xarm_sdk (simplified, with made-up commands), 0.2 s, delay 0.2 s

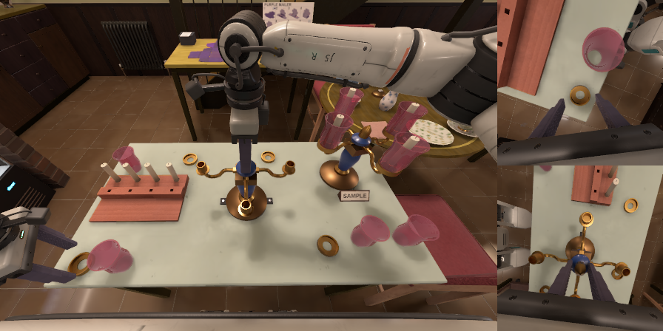R 448 7 210, 0 0 -100, 100 0 0, 39. L 255 454 51, 0 0 -100, -87 -50 0, 75. Base. Head 0 50. Camera 147 0 551, 64 0 -77, 0 -100 0
right.set_servo_cartesian([448.4, 7.3, 209.9, -180.0, -0.1, 90.0])
right.set_gripper_position(258)
left.set_servo_cartesian([254.7, 454.1, 51.2, 180.0, 0.0, -60.0])
left.set_gripper_position(501)
base.move(0.0, 0.0, 0.0)
head.move(0.0, 50.0)

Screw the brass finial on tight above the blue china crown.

right.set_servo_cartesian([448.4, 7.2, 211.3, -180.1, -0.1, 140.6])
left.set_servo_cartesian([254.8, 454.2, 51.4, 180.0, 0.0, -60.0])
